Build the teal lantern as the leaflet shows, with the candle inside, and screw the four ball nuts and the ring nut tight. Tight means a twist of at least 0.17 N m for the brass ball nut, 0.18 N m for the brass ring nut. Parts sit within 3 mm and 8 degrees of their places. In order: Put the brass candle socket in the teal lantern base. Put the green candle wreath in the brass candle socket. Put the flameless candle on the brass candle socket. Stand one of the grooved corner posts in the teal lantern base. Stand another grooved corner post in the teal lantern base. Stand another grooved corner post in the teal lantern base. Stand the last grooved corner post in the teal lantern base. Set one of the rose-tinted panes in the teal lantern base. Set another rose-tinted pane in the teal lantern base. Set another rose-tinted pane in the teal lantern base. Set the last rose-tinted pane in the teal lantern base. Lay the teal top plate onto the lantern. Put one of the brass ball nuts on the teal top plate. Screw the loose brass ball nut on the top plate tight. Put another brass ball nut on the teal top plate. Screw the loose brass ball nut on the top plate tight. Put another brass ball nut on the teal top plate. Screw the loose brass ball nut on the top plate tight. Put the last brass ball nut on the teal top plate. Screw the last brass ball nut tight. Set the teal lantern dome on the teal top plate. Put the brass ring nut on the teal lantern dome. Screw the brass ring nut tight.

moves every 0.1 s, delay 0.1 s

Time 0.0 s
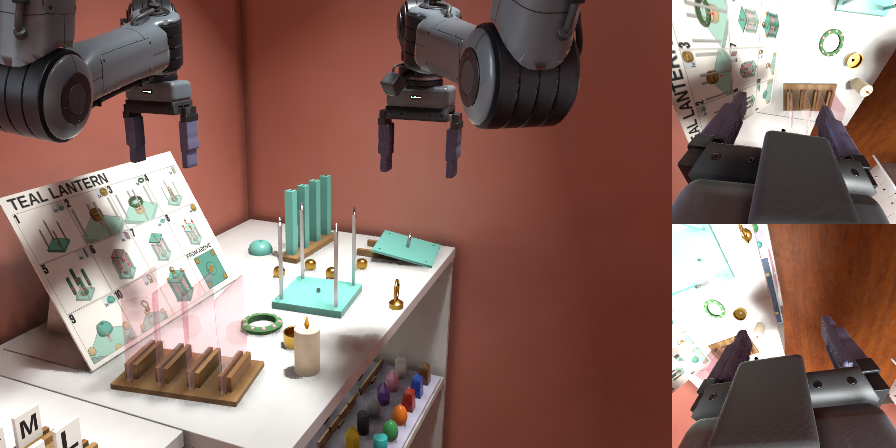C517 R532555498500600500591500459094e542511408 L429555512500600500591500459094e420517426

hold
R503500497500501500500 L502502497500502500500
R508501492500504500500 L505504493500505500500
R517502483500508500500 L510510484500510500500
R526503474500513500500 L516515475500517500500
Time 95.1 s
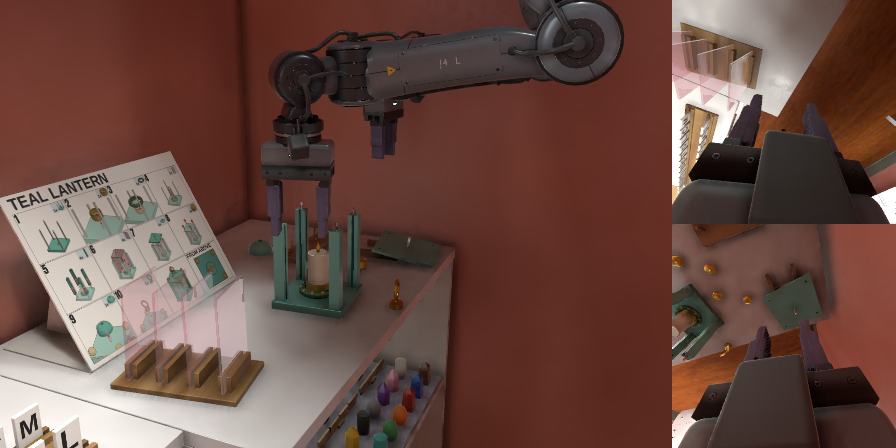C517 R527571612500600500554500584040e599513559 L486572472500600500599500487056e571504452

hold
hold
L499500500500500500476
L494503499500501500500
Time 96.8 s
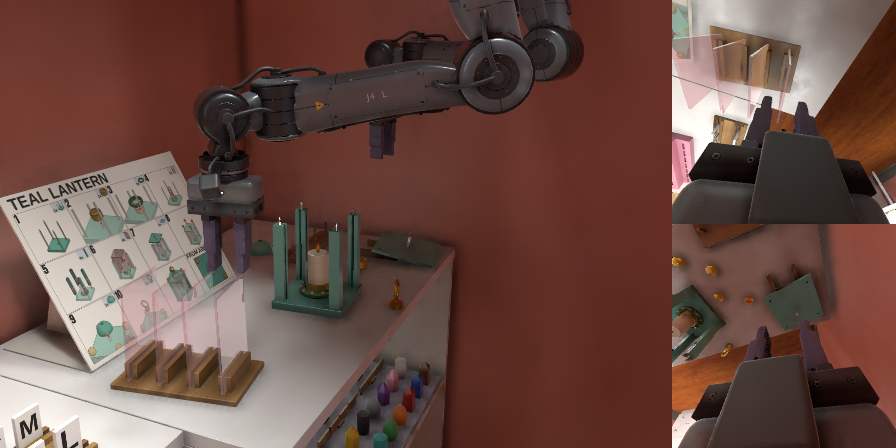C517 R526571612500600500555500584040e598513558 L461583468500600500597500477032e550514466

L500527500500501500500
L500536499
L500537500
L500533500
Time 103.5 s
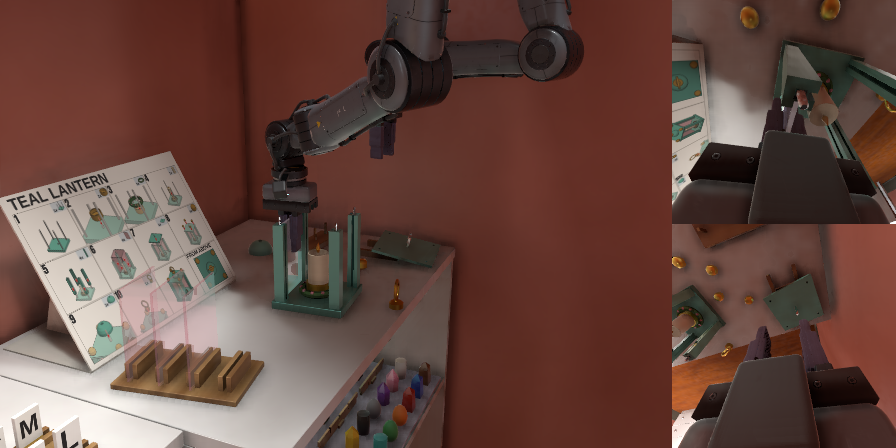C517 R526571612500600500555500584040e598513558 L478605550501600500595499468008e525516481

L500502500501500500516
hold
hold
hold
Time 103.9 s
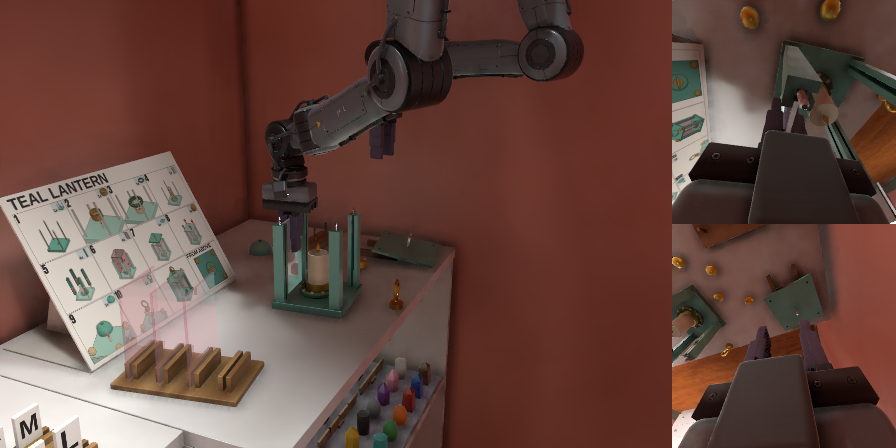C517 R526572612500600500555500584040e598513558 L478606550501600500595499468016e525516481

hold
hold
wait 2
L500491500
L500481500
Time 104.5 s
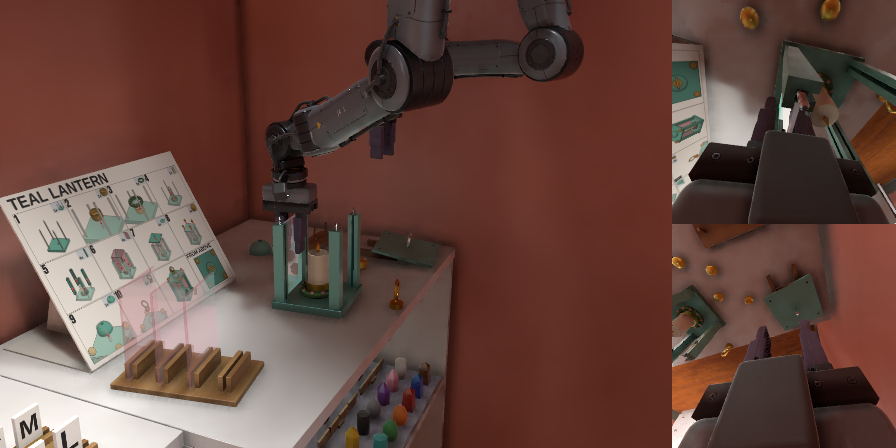C517 R526571612500600500555500584040e598513558 L478606550501600501595500468024e525516481

L500467499499500501500
L499455498499500501508
L498449495
L495452487
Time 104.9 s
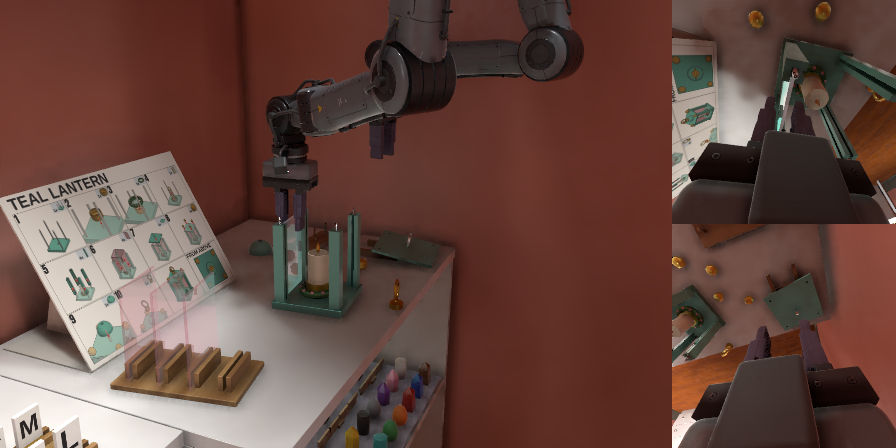C517 R526571612500600500555500584040e598513558 L478592550500600501595501468024e525517475

L489470470499499499500
L483491454
L480502445499498500500
L479504444500498500500
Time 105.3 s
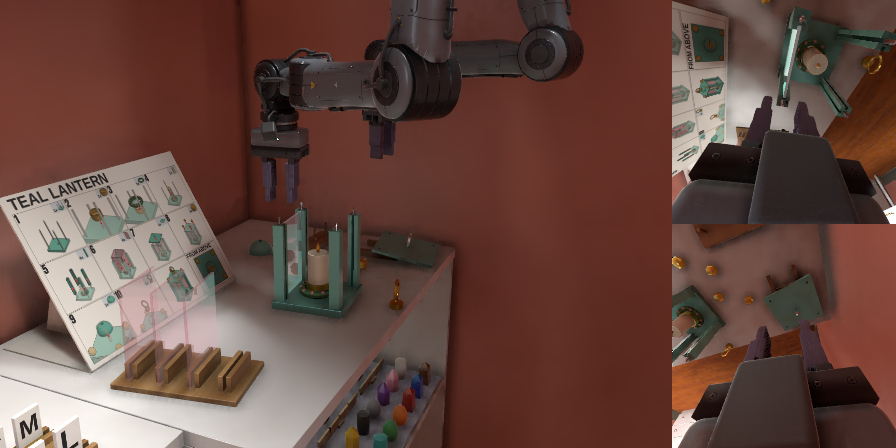C517 R526571612500600500555500584040e598513558 L474578537500600500595500469032e526518464

L479504444
L479505444499498500500
L479505445
L479505445500498501500
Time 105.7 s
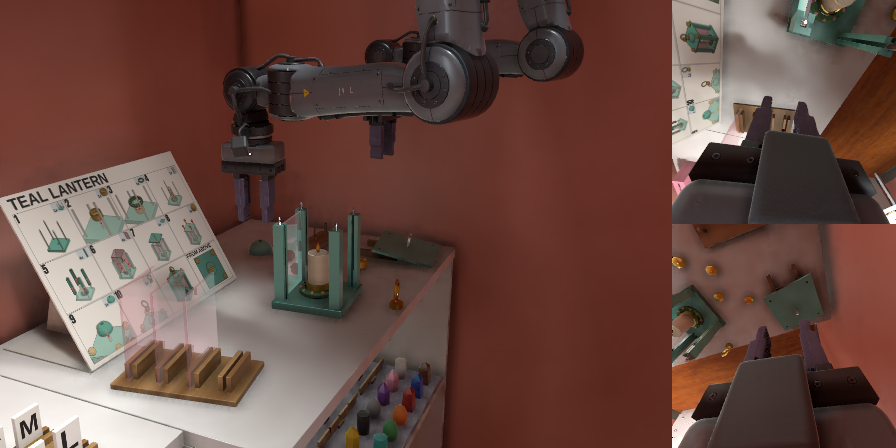C517 R526571612500600500555500584040e598513558 L465580512501600500596499472032e536517458

L480505444
L480504445499498500500
L480504448
L482504453500499500500
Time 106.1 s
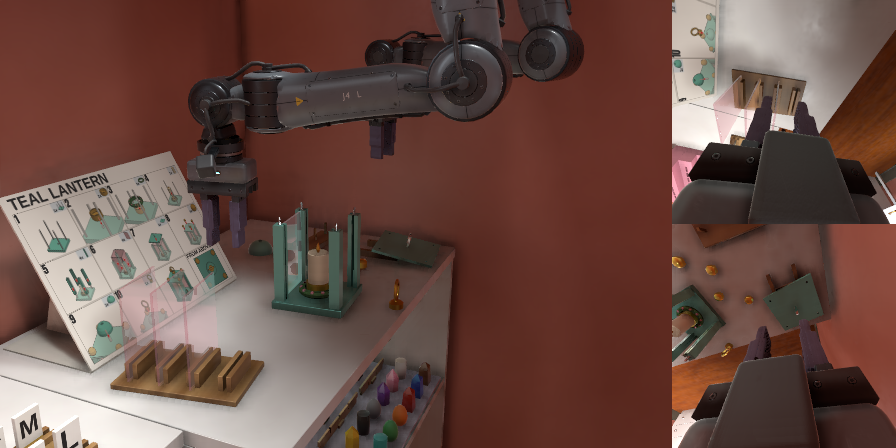C517 R526571612500600500555500584040e598513558 L456582487500600500597500474032e542516461

L487503466500499500500
L491501479
L496501490
hold
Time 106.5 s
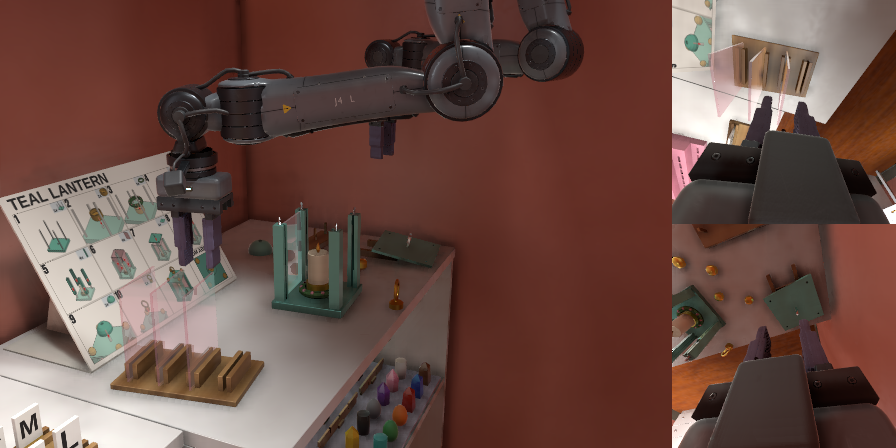C517 R526571612500600500555500584040e598513558 L450583471501600501597500476032e539517465

hold
hold
hold
L500507500
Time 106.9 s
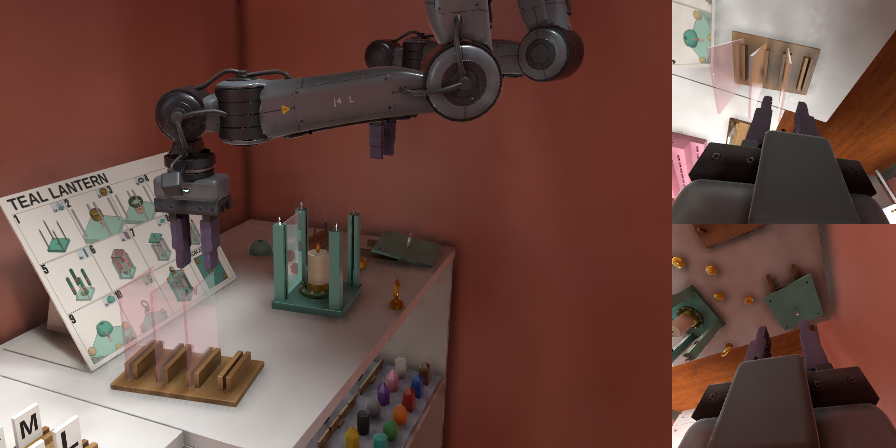C517 R526571612500600500555500584040e598513558 L450583470500600500597500476032e539517464

L500516500
L500527500500499500500
L500536500e493501505
L500537500e492501506
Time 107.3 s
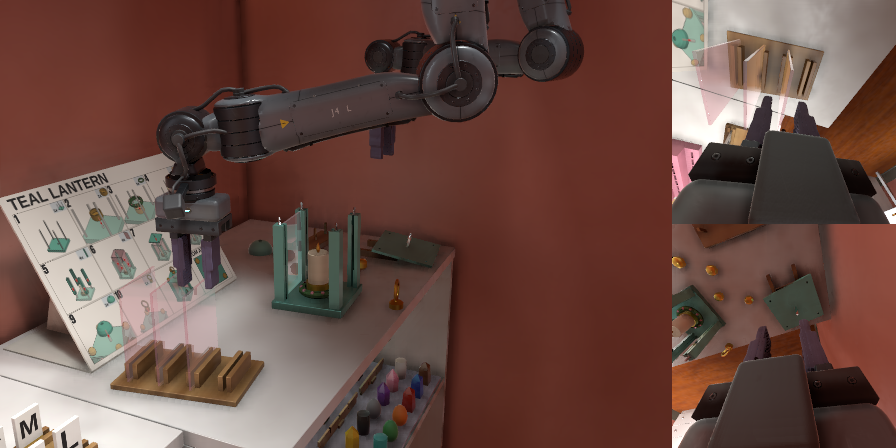C517 R526571612500600500555500584040e598513558 L450593470501600500597499476032e538517465

L500533501500500501500e492501504
L500524500e494500502
L500515500500500500468e495500501
L499507500e497500500
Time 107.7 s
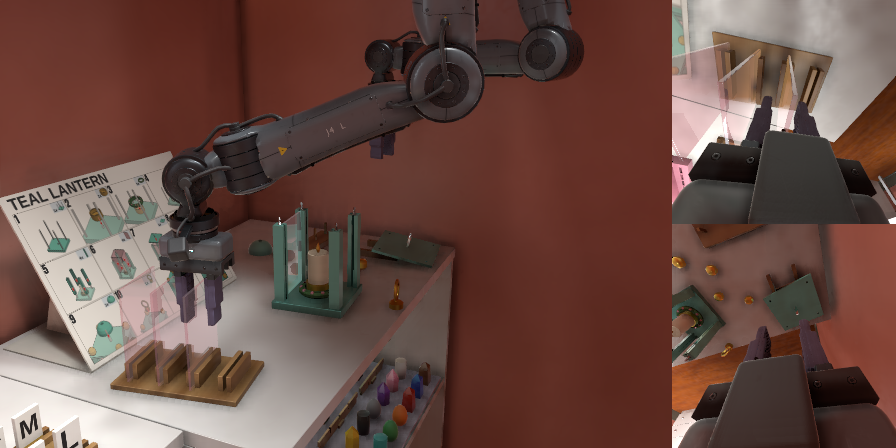C517 R526571612500600500555500584040e598513558 L450606470500600500597500476032e534517467

L500502499
hold
hold
hold
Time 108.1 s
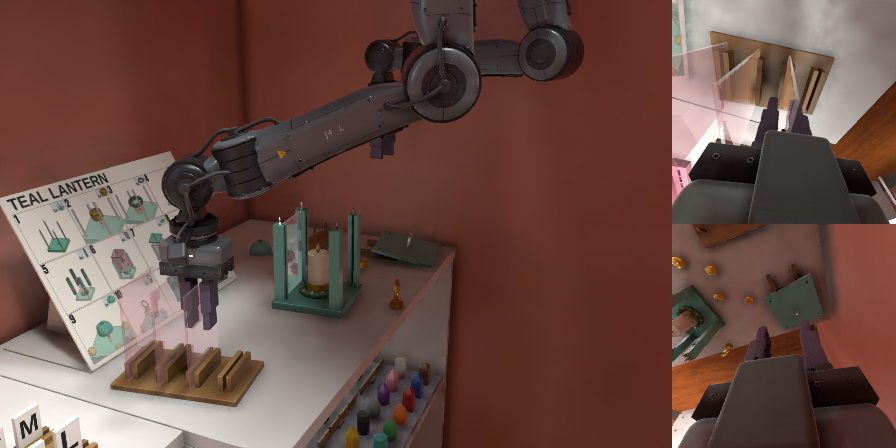C517 R526571612500600500555500584040e598513558 L450607470500600500597500476011e533517467

hold
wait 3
L500492500
L500480500
L500464500
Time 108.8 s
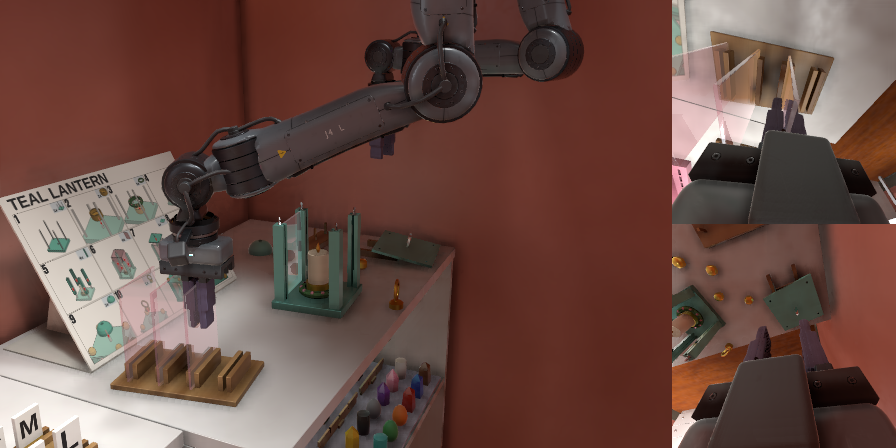C517 R526571612500600500555500584040e598513558 L450605470500600500597500476008e534517466

L500450500
L500443500
L500440502
L502440505500503500500
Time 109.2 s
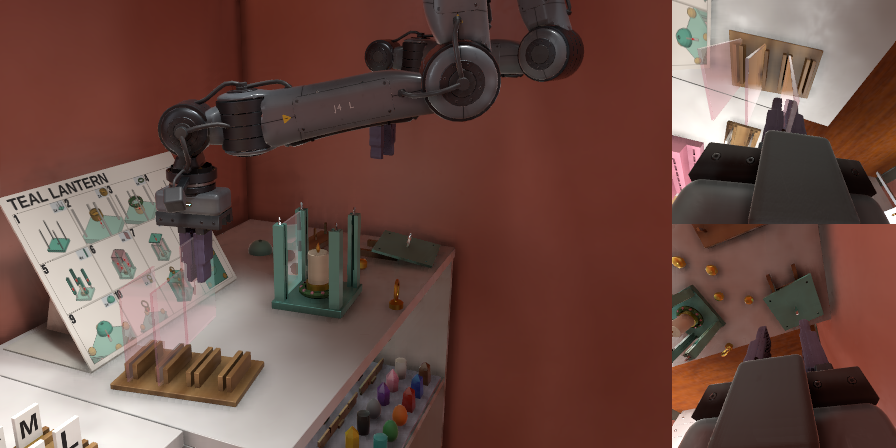C517 R526571612500600500555500584040e598513558 L450585470500600500597500476008e539517465

L506446511500509500500e503499491
L517465527500521499500e508498490
L526484543500533499500e513497492
L532495552500539500500e514497492
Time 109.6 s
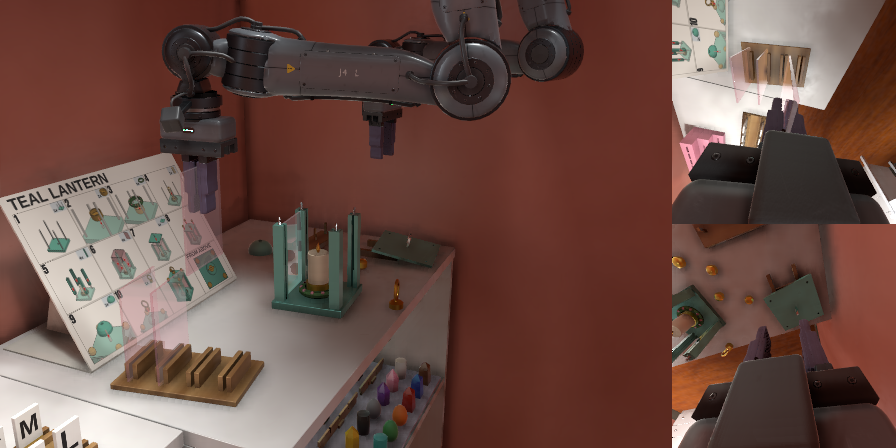C517 R526571612500600500555500584040e598513558 L453563476500600500592500461008e542516461

L532498553500541500500
L532499553500542500500
L532500554501542499500
L533500554501541499500
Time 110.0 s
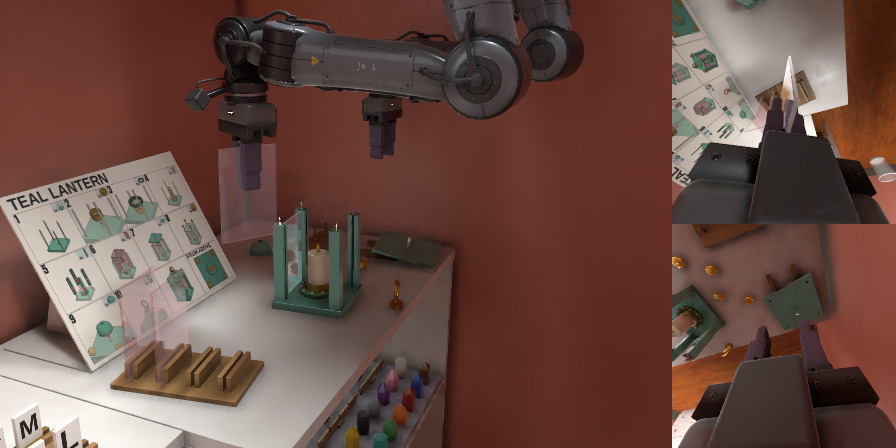C517 R526571612500600500555500584040e598513558 L467561500499600499552499415008e546515456

L532499554501541500500
L531500552501540500500
L528500548501536499500
L519504532500524499500
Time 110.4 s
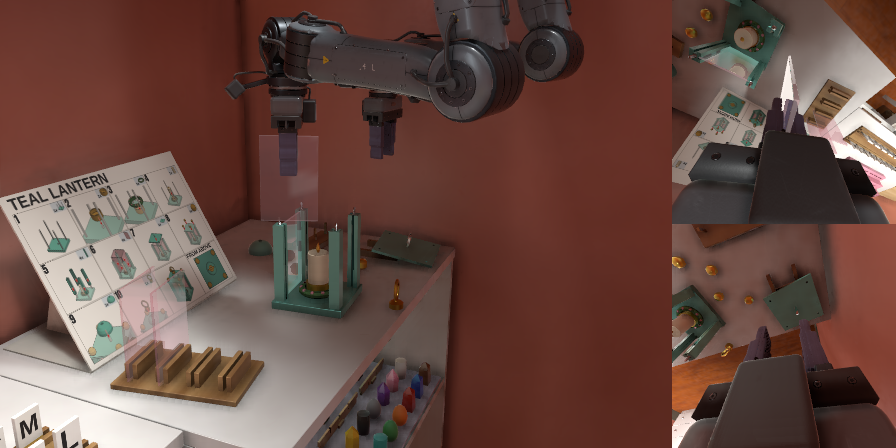C517 R526571612500600500555500584040e598513559 L481561523499600500492500400008e542516458

L510507516500512499500
L504505506501505500500
hold
hold
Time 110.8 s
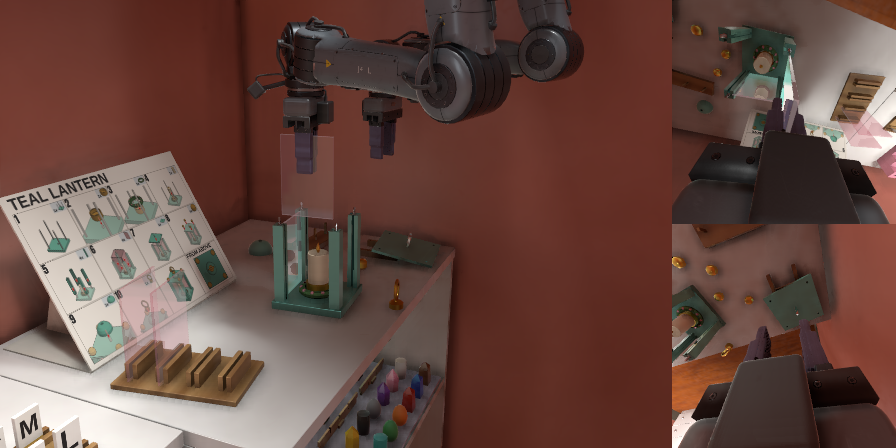C517 R526571612500600500555500584040e598513558 L487563532500600500469500405008e539517461

hold
L499500501499500499500
hold
L499500501
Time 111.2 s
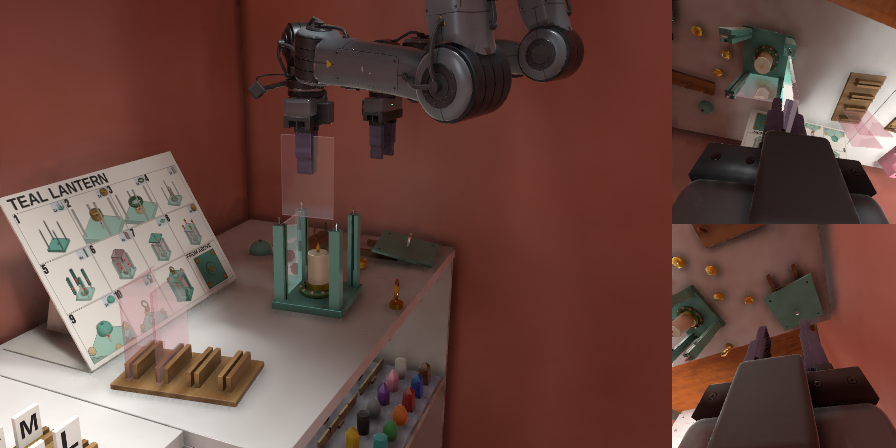C517 R526571612500600500555500584040e598513558 L487563532500600500468500405008e539517461

hold
hold
L500504500
L500509500500499500500
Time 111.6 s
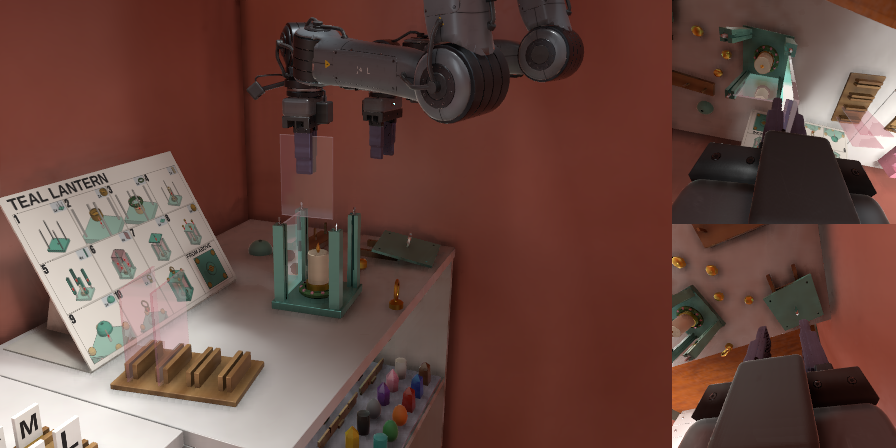C517 R526571612500600500555500584040e598513558 L487563533501600500468500405008e539517462

L500510500
L500509500
L500509500
L500508500
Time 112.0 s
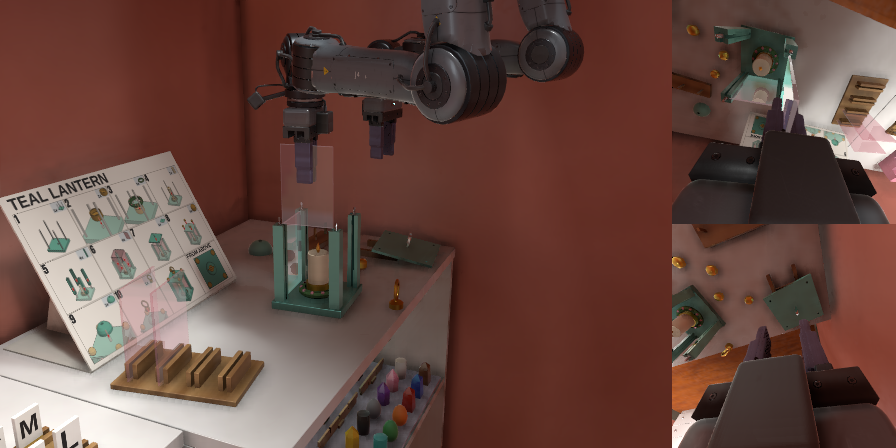C517 R526571612500600500555500584040e598513558 L487568533501600499469500405008e538517460

L500504500
L500501500
hold
hold
L500507500
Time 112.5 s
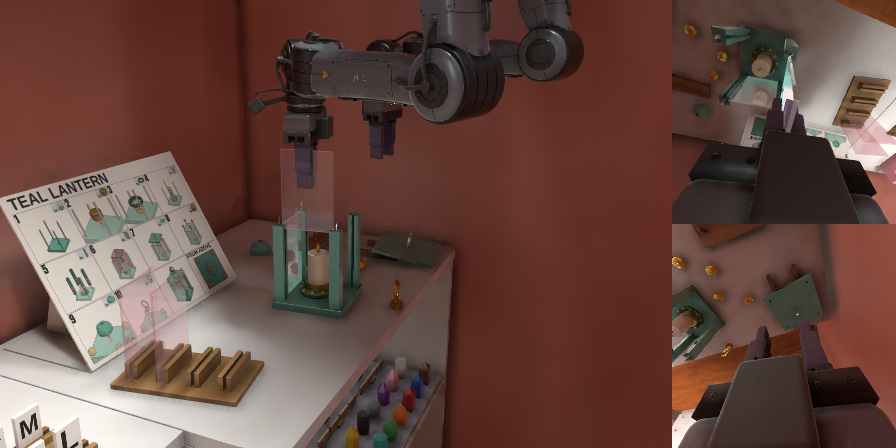C517 R526571612500600500555500584040e598513558 L487569533501600499469500405008e537517460

L500515500
L500525500
L500533500
L500536500
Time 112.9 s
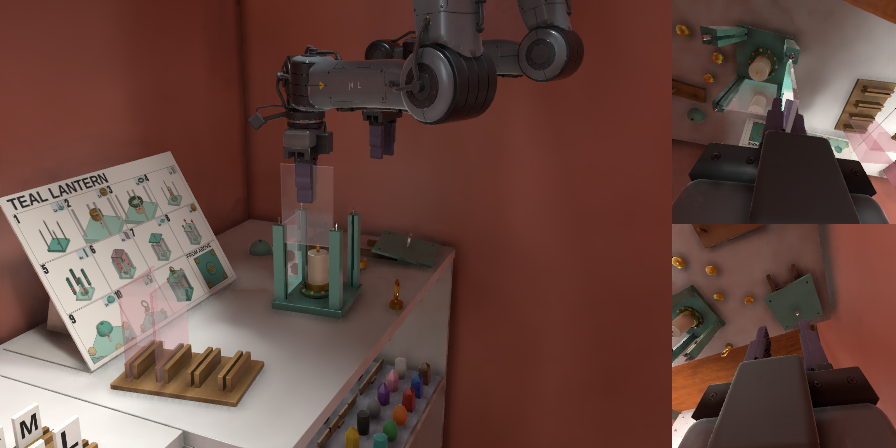C517 R526571612500600500555500584040e598513558 L487578533501600499469499405008e534517458

L500536500
L500537500
L500536500
L500531500e490500502
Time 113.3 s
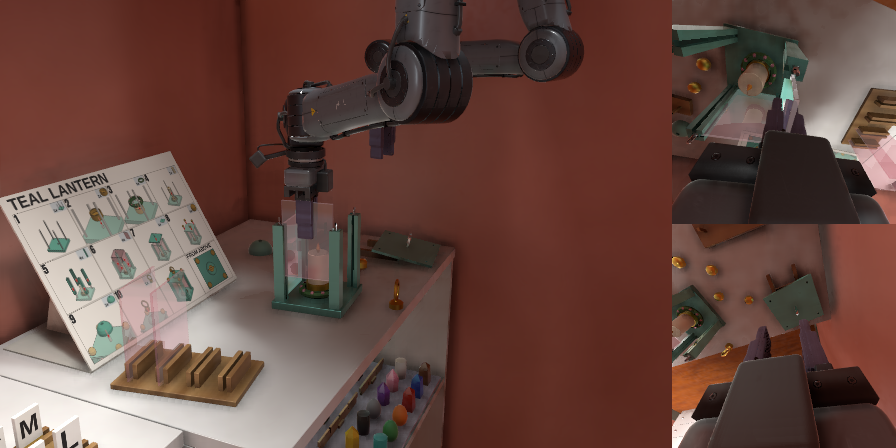C517 R526571612500600500555500584040e598513558 L487593533501600499469499405008e527517456

L500524500
L500517500
L500511500
hold
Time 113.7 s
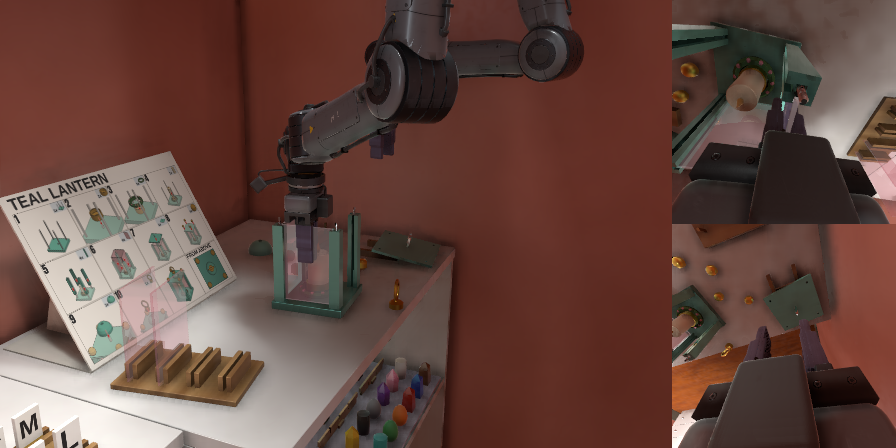C517 R526571612500600500555500584040e598513558 L487605533501600499469500405008e523517457

L500501500
hold
hold
L500501500500500500516
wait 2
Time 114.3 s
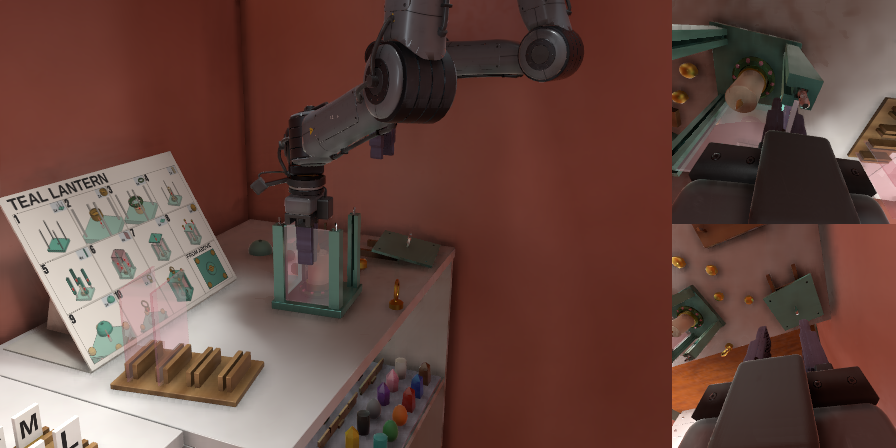C517 R526571612500600500555500584040e598513558 L487605533500600500469500405008e522517457

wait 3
L500500500
hold
hold
L500491500
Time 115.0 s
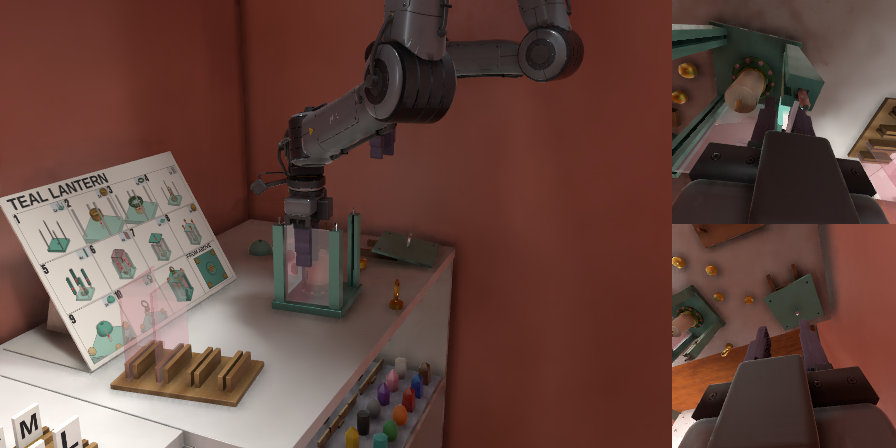C517 R526571612500600500555500584040e598513558 L487606533500600500469500405024e522517457

L500480500
L500465500
L499451500500499500508
L495448494500495500500
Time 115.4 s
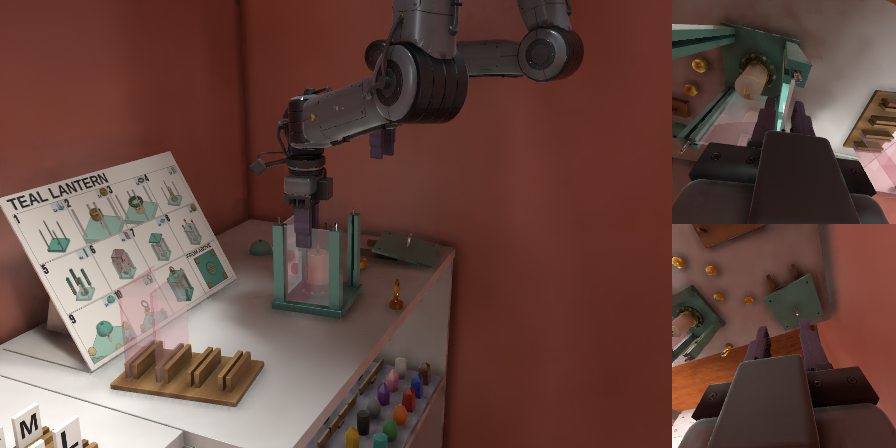C517 R526571612500600500555500584040e598513558 L486594533500600500469500405024e525517456

L488454485500489500500
L475474471500477500500
L464494458499466500500
L460504452499462500500
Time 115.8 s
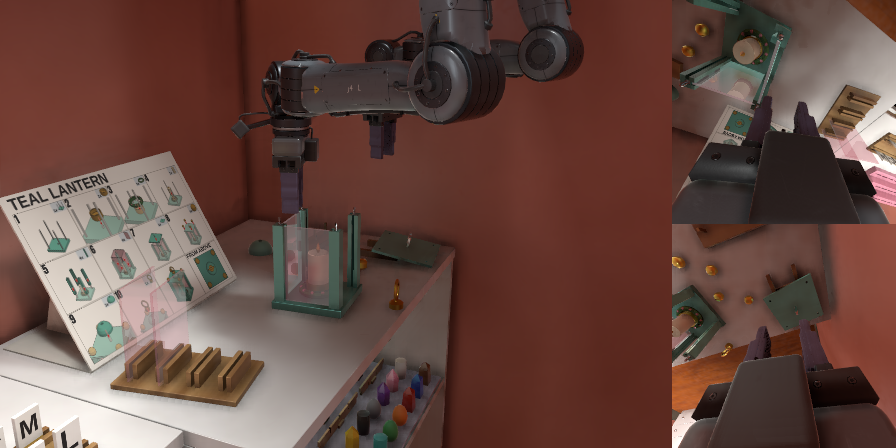C517 R526571612500600500555500584040e598513558 L481578526500600501488501401032e536517456

L460506452500462500500
L460506453500461500500
L459506452499461500500
L459505452499461500500
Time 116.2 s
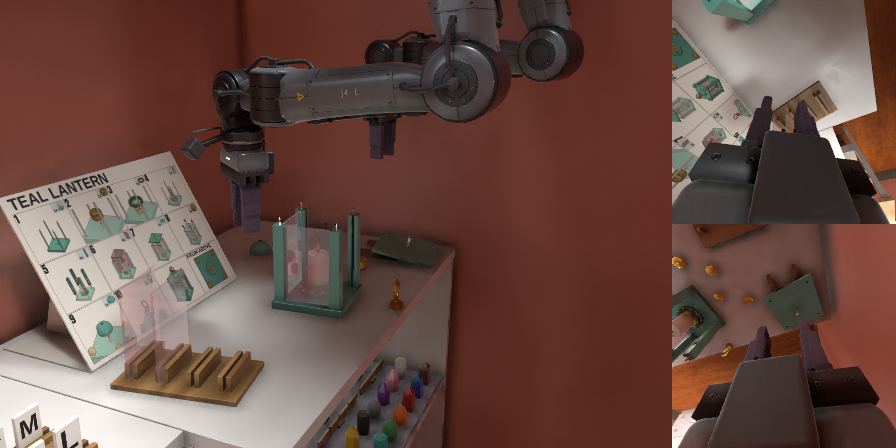C517 R526571612500600500555500584040e598513558 L461580502501600501552500415032e540516459

L459505452500462501500
L461505454500463501500
L464505458499466500500
L472504469499474500500
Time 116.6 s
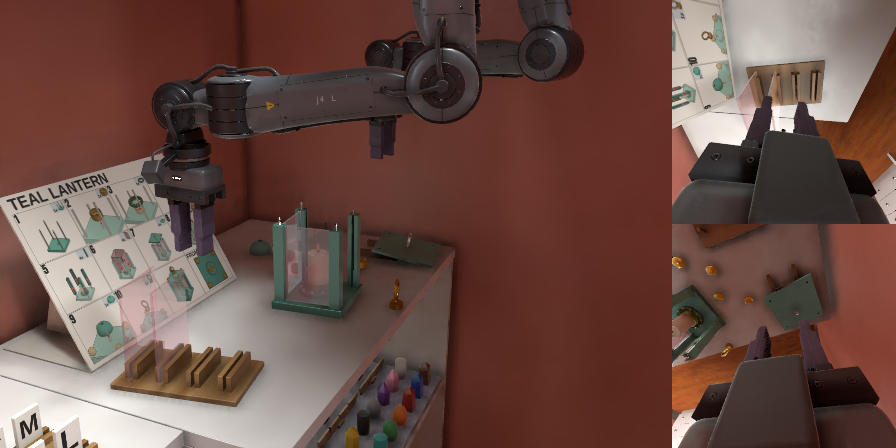C517 R526571612500600500555500584040e598513558 L444582481500600501590500456032e534517465

L482502480499484501500
L492501491499493501500
hold
L500500500500500500500
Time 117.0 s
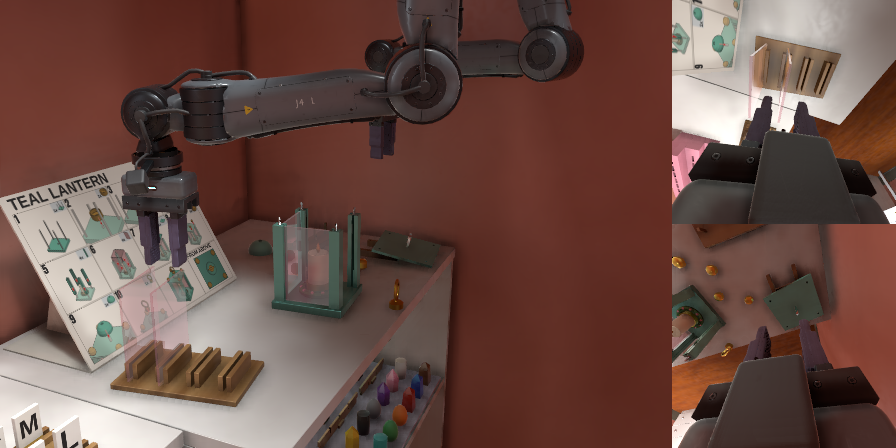C517 R526571612500600500555500584040e598513558 L437583473500600500597500476032e527518465

hold
hold
L499507501
L499516500
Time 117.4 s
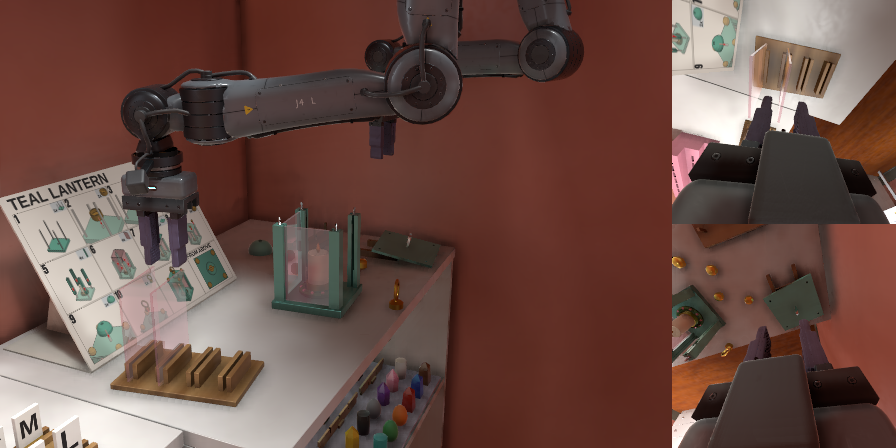C517 R526571612500600500555500584040e598513558 L437584473500600500597500476032e527518465

L500527500e496500503
L501536500
L501538501
L500533499
